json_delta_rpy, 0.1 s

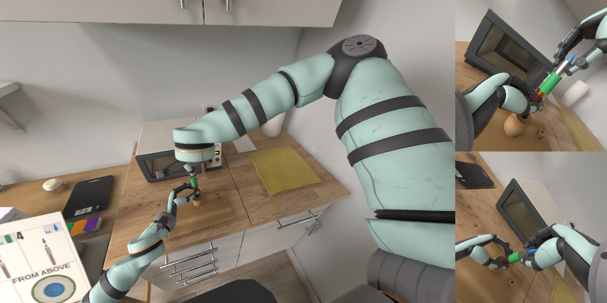R 442 -23 311, -4 -4 -100, 99 13 -4, 13, tips 12 27 104, 20 52 105, 6 52 104. L 439 -24 225, 26 -96 -8, -97 -26 0, 9, tips 13 -28 106, 19 -50 104, 3 -50 102. Base. Camera 114 -27 673, 71 -24 -66, -30 -95 2

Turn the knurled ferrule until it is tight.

{"right": {"position": {"x": 0.6, "y": 0.3, "z": 0.1}, "rotation": {"roll": -0.2, "pitch": -0.7, "yaw": -12.1}, "grip": 0.00}, "left": {"position": {"x": 0.0, "y": 0.3, "z": 0.0}, "grip": 0.00}}
